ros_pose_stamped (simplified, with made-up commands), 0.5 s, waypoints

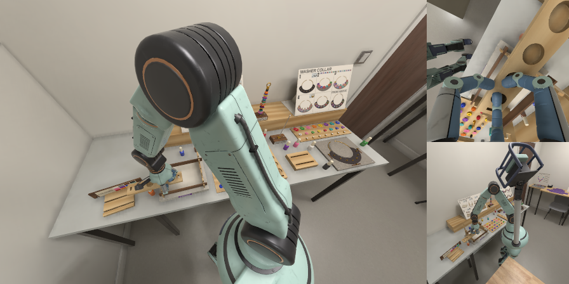R 382 117 943, 4 -1 -100, 89 -46 4, 17, tips 0 -15 131, 15 7 133, -16 7 133. Base. Head -43 49. Camera 27 157 1557, 48 -45 -75, -68 -73 0
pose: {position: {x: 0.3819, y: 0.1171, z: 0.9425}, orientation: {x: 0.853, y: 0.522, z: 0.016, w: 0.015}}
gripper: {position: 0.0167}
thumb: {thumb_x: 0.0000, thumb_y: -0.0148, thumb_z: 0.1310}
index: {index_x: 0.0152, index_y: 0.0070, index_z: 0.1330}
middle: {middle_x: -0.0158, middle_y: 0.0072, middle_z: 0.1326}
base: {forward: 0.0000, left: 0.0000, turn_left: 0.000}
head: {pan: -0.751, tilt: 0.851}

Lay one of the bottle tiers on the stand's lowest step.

pose: {position: {x: 0.3240, y: 0.0316, z: 0.9085}, orientation: {x: 0.854, y: 0.520, z: 0.013, w: 0.016}}
gripper: {position: 0.0020}
thumb: {thumb_x: 0.0000, thumb_y: -0.0014, thumb_z: 0.1215}
index: {index_x: -0.0103, index_y: -0.0046, index_z: 0.1094}
middle: {middle_x: 0.0106, middle_y: -0.0024, middle_z: 0.1092}
head: {pan: -0.749, tilt: 0.851}
